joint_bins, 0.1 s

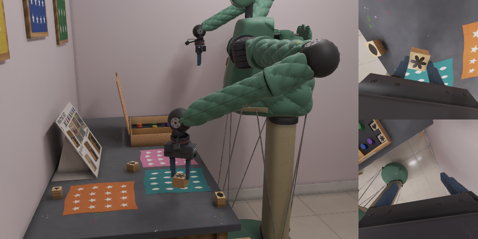R joints 35 136 -50 139 113 -61 11, 320 -584 395, 0 0 -100, 0 -100 0, 110. L joints 79 112 -109 126 -104 64 -89, 340 667 104, 0 0 -100, 96 -27 0, 46. Torso joints 747. Base. Camera 222 1930 635, 9 -97 -24, -100 -9 -1

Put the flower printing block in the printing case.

128 128 128 128 128 128 128 255 128 123 132 133 127 133 141 87 128 128 128 128
